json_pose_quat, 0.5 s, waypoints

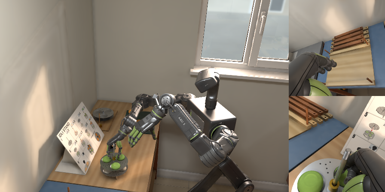R 569 -95 111, 6 41 -91, 99 -16 0, 19, tips 15 23 124, 15 71 125, 6 43 73, -10 41 64, -22 40 58. L 502 203 422, 0 0 -100, -100 0 0, 96, tips 15 12 123, 21 -106 124, 4 -106 125, -13 -107 122, -28 -104 102. Base. Camera 869 1217 1194, -30 -84 -45, -94 33 3
{"right": {"position": [0.569, -0.095, 0.111], "rotation": [0.137, -0.745, -0.633, -0.159], "gripper": 0.019, "thumb": [0.015, 0.023, 0.124], "index": [0.015, 0.071, 0.125], "middle": [0.006, 0.043, 0.073], "ring": [-0.010, 0.041, 0.064], "little": [-0.022, 0.040, 0.058]}, "left": {"position": [0.502, 0.203, 0.422], "rotation": [0.001, 0.708, -0.707, -0.001], "gripper": 0.096, "thumb": [0.015, 0.012, 0.123], "index": [0.021, -0.106, 0.124], "middle": [0.004, -0.106, 0.125], "ring": [-0.013, -0.107, 0.122], "little": [-0.028, -0.104, 0.102]}, "base": [0.000, 0.000, 0.000]}

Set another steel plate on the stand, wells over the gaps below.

{"right": {"position": [0.568, -0.118, 0.120], "rotation": [0.136, -0.751, -0.627, -0.160], "gripper": 0.020, "thumb": [0.015, 0.021, 0.124], "index": [0.015, 0.072, 0.125], "middle": [0.006, 0.043, 0.074], "ring": [-0.010, 0.040, 0.065], "little": [-0.021, 0.039, 0.060]}, "base": [0.000, 0.000, 0.001]}
